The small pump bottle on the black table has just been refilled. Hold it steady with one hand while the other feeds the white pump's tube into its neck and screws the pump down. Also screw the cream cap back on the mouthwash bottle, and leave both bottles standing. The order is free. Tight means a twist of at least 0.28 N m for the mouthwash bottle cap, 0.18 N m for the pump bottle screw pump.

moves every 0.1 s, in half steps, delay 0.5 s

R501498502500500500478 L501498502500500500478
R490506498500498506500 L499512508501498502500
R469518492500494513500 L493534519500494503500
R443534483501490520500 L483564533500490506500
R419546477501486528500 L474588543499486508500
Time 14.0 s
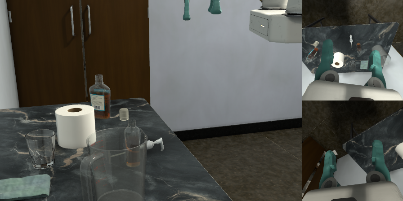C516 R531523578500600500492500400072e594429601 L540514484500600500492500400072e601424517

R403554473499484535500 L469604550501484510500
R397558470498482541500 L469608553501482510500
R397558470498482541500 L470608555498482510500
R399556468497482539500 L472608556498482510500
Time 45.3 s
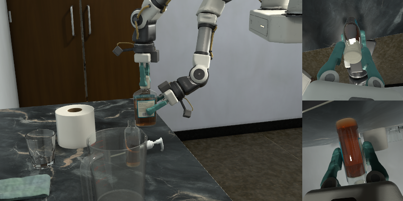C516 R495593534415550483520501402039e560500579 L494571535500600500524500597030e550470507

hold
R504498502 L501492502500496500500
R512494505 L503470500500482500500
R525490508 L502446493500460500500
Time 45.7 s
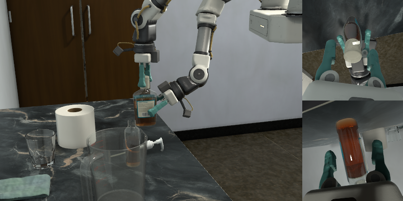C516 R495593534415550481522500402072e560500580 L494571534500600500525500597063e550469507

R539486509 L502426475500430500500
R550484509 L499426453499404498500
R559480504500496500500 L498448433500388497500
R567480498500490503500 L497474423502382496500
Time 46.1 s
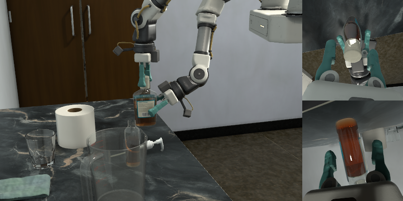C516 R495593534415550481522500402072e560500580 L494570534500600500524500597063e550469507

R568482484498482504500 L496496419503382497500
R560484469498474504500 L496506422502384499500
R552484453498466507500 L495510420502384499500
R538484443498460507500 L496512422502382499500
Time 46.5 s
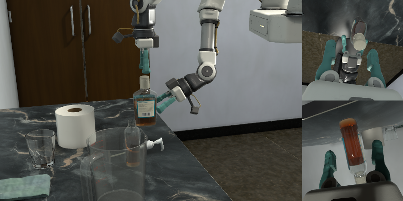C516 R503590536416550481522500403072e560495580 L494558528500600500475500597063e554461506

R512486440497456508500 L496512422503384500500
R484484442495456507500 L497512423503384500500
R465486451495462507500 L495512420501384502500
R462488462495470504500 L496512422501386502500
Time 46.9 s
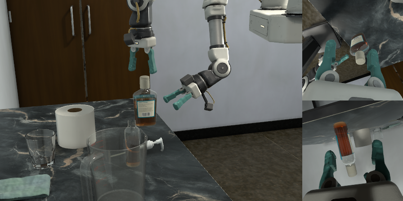C516 R516587530418547466538500408072e560489578 L493557511501600503409500542063e556459503

R468490472497476503500 L495510420501384502500
R476490481498482501500 L496510419503382503500
R487492490498490501500 L496512419501382504500
L497518420500384503500
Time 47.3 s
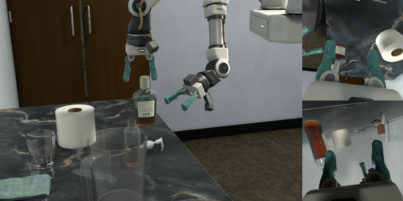C516 R516584520427543446560501420072e561489577 L492560497499600505403500475063e556461501

L496528422500384503500
L497540426500390503500
L496544437500408503500
L499540453498430501500
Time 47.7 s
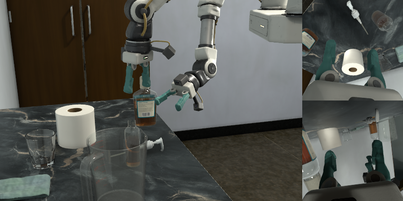C516 R509583514436541435571500430072e560491579 L490563479494600503458500409063e555465498

L500524476498462501500
L502508493498484501500
hold
hold
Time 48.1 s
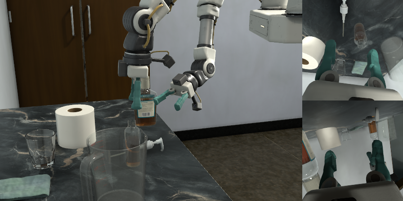C516 R509583514436541435571500430072e560491579 L489570465492600498528501404063e552475496

hold
hold
hold
L503496503
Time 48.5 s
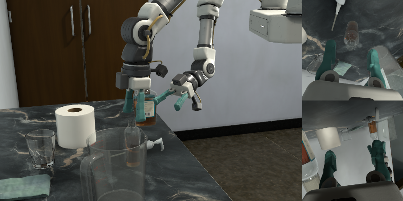C516 R509583514436541435571500430072e560491579 L489574461492600497545500411063e551479495

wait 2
L501500502
L500518503
L498538501
L498560501
L497568500
L497560500
L500542500
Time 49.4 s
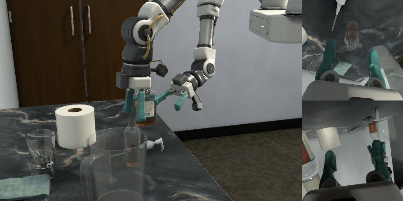C516 R509583514436541435571500430072e560491579 L488573461492600496544500410063e551479496

L501520502
hold
hold
hold
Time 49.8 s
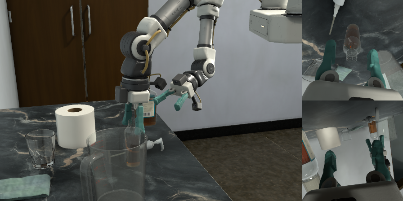C516 R509583514436541435571500430072e560491579 L488584461493600497545500410063e550489495

L503496500498500501464
hold
hold
hold
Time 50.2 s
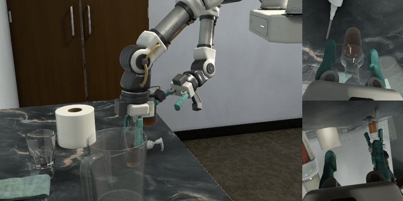C516 R509583514436541435571500430072e560491579 L487590461492600496545500410063e551496494

hold
hold
hold
hold
hold
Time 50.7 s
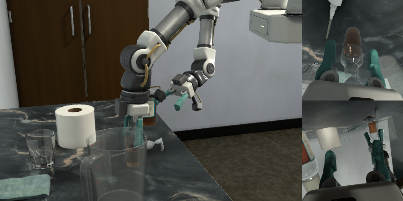C516 R509583514436541435571500430072e560491579 L487590461492600496545500410058e550496495

hold
L501482507500502500500
L499468517
L488456542500506500500
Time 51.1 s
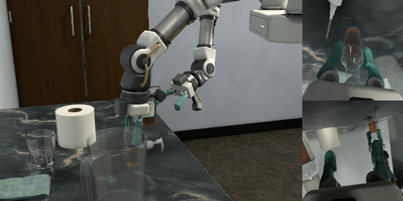C516 R509583514436541435571500430072e560491579 L487590461492600496545500410036e550496495

L480458565500512500500
L472460584500516500500
L476468592500516500500
L494480595500516500500
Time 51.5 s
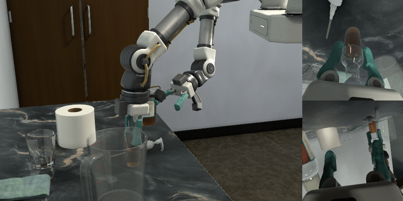C516 R509583514436541435571500430072e560491579 L487588461492600496544500410036e550493495

L514494593502518499500
L541508584502518499500
L555520576500516500500
L562530568500514500500
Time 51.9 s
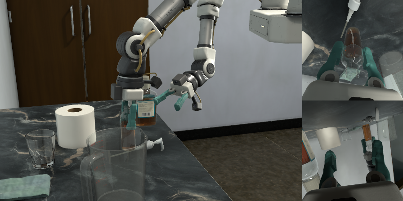C516 R509583514436541435571500430072e560491579 L482581474492600496537500407036e548485502

L555534558500512500500
L538534538502508499500
L523532520
L508520506500502500500
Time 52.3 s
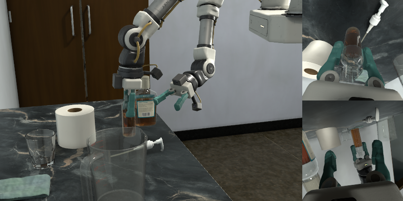C516 R509583514436541435571500430072e560491579 L486581490491600498526500403036e547476509

hold
hold
hold
L501500502500500500515
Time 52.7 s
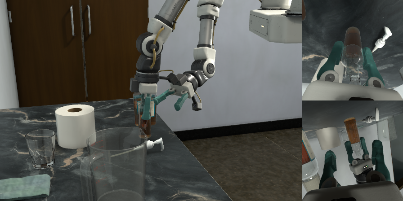C516 R509583514436541435571500430072e560492579 L495587500491600498519500402036e547474512

hold
hold
hold
hold
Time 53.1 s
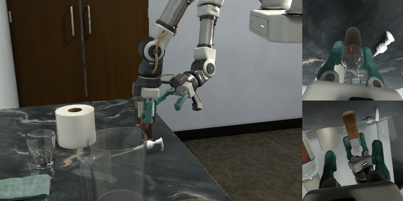C516 R509583514436541435571500430072e560492579 L495590500491600498518500402035e547475512

hold
hold
hold
L503492503
